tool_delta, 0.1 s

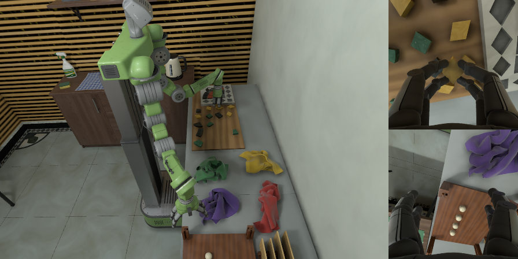R -81 950 478, 0 100 0, 96 0 28, 126, tips 18 -74 147, 18 74 147, -18 74 147, -18 -74 147. L 114 1049 1410, 0 100 -1, 30 1 95, 15, tips 19 15 146, 18 -16 146, -18 -15 146, -18 15 146. Base. Camera 1129, -4 68 74, 100 6 0

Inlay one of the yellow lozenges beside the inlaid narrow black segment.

R500500500i500500500m500500500r500500500 L546543502499500485485t500492497i500512496m500512496r500487495 B500500500
